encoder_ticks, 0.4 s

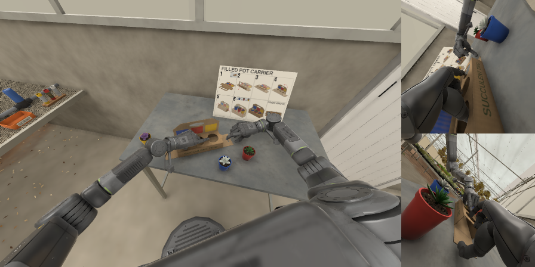R joints 22 45 -14 62 125 -91 -107, 425 -319 41, 18 63 -76, -2 77 64, 42, tips 15 8 118, 15 86 119, 6 44 74, -10 40 66, -21 39 59. L joints 45 16 -67 84 77 -29 -63, 470 -132 36, 43 -42 -80, 14 91 -40, 72, tips 12 7 124, 18 -116 119, 6 -43 74, -10 -40 66, -21 -39 60. Torso joints 347. Base. Head -19 49. Camera 68 -26 596, 62 -21 -76, -32 -95 0
2302,2565,1883,2754,3466,1013,826,42,15,8,118,15,86,119,6,44,74,-10,40,66,-21,39,59,2563,2229,1285,2999,2922,1719,1335,72,12,7,124,18,-116,119,6,-43,74,-10,-40,66,-21,-39,60,347,0,0,2048,1837,2603

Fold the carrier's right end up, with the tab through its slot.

2297,2550,1880,2758,3456,1027,823,42,15,8,118,15,86,119,6,44,74,-10,40,66,-21,39,59,2557,2227,1285,2988,2949,1724,1301,70,22,4,126,18,-118,118,6,-43,74,-10,-40,67,-21,-39,59,347,0,0,2048,1837,2603
